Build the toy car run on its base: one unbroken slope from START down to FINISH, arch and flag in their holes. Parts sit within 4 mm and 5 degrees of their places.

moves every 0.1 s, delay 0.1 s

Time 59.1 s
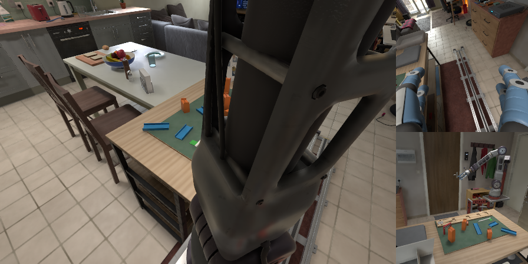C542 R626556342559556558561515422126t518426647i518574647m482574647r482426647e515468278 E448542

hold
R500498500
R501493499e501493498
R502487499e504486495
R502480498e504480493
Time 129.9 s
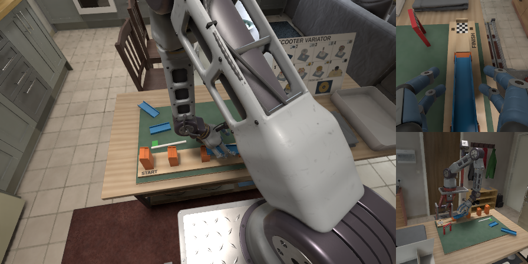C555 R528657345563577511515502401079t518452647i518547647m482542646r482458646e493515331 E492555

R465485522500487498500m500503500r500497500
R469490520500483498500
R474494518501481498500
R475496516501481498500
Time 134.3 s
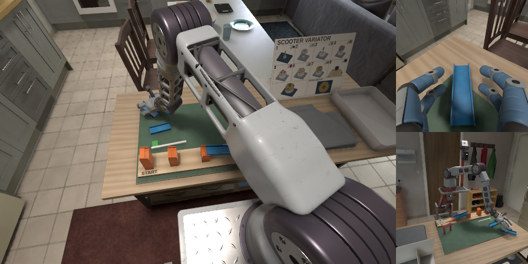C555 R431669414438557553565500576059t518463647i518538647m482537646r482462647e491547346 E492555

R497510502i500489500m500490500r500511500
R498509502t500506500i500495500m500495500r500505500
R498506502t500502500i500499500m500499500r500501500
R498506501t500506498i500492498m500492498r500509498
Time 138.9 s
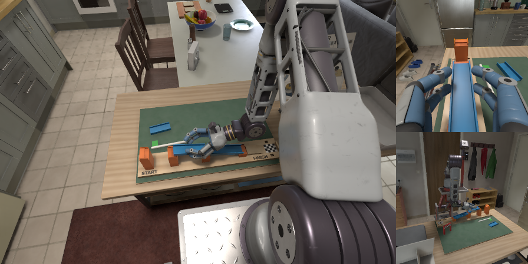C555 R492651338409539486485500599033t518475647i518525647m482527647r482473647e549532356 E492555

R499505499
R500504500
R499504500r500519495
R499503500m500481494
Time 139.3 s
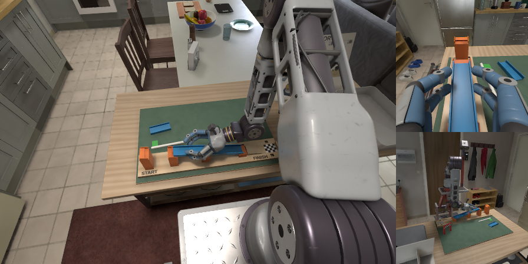C555 R492653338409539486485500599033t518475647i518525647m482527647r482473647e549535357 E492555

R499503500
Rr500520494
hold
Rm500480494
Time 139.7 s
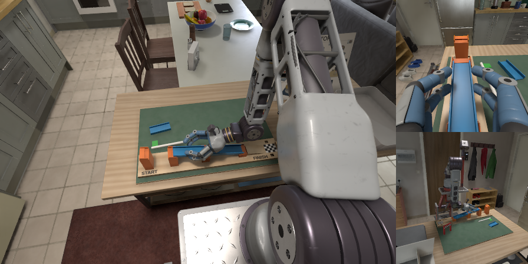C555 R491654338409539486485500599033t518475647i518525647m482527647r482473647e549536357 E492555

Rr500521494
Rt500498500i500502500m500481494r500520494
R500500500t500494500i500505500m500485495r500516495
R500499500t500491500i500509500m500489495r500512495
Rt500490500i500511500m500494496r500507496
R500498500t500489500i500512500m500500498r500501498
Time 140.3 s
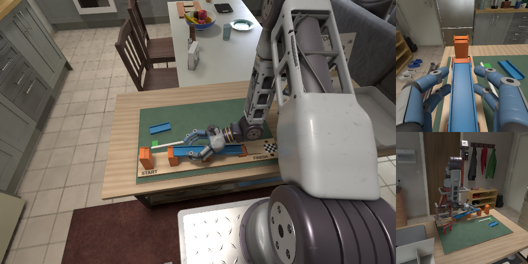C555 R491654338409539486485500599046t518468647i518531647m482527646r482473646e549535357 E492555

R501496501t500489500i500512500m500506499r500495499
R502493503t500489500i500512500m500512500r500488500
R503489506t500492500i500509500m500515501r500484501
R503485509m500515502r500484502
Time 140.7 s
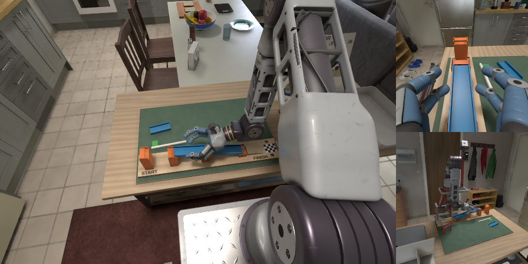C555 R492652339409539486485500599074t518455647i518545647m482535645r482466645e549534356 E492555

R494484520500499499500m500510501r500489501
R481484534501497497500
R470491542501496494500
R465498543501495492500
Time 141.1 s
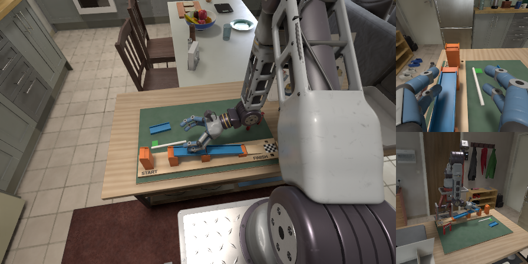C555 R487646349411542484482500598080t518452647i518548647m482547646r482453647e545526353 E492555

R461505542502495491500m500501500
R460510541503495491500
R461515539503495491500
R462519538503496491500
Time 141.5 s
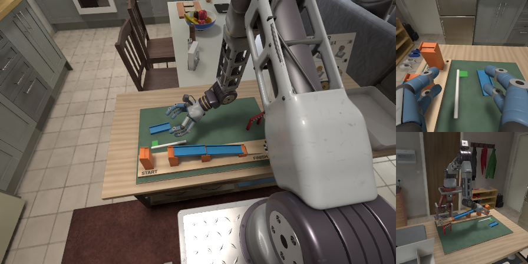C555 R469650369420555478474500596080t518452647i518548647m482548646r482452646e526526351 E492555

R465523534503496492500
R469528529502496493500
R477528520501498495500
R485524511501500498500
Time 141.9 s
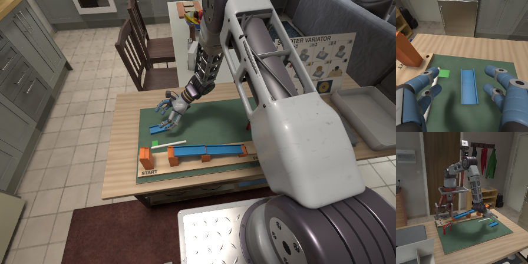C555 R457659380427563475468500595080t518452647i518548647m482548646r482452646e517534353 E492555

R494514504
hold
R500500500
hold
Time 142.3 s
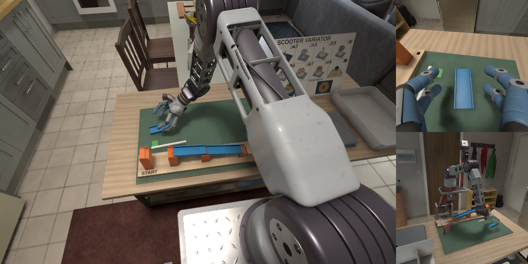C555 R454664382427564476469500595080t518452647i518548647m482548646r482452646e514541354 E492555

Rt500501500i500499500m500498500r500502500
R499503500t500505500i500495500m500495500r500505500
R497508500t500508500i500492500m500491500r500509500
R495512499501500500500t500510500i500489500m500489500r500511500
R494513499t500510500i500489500m500488500r500511500
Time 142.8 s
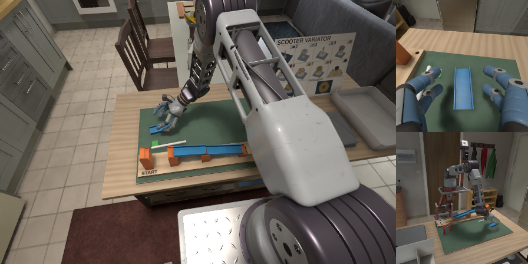C555 R453666382427564476469500595072t518456647i518544647m482544646r482456646e513542354 E492555

R494513499t500511500i500488500m500488500r500512500
R495512499t500511500i500488500m500488500r500512500
R496511498t500503499i500495499m500495499r500505499
R497509499t500513497i500481495m500481495r500519495
